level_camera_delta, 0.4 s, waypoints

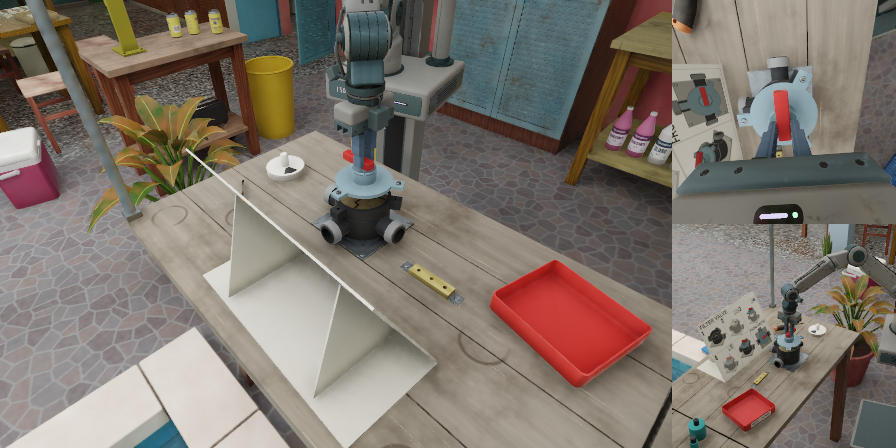R 42 412 687, 0 100 0, 74 0 68, 18. Camera 581, -2 65 76, 100 3 0

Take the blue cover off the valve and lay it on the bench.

R498497498500502500482
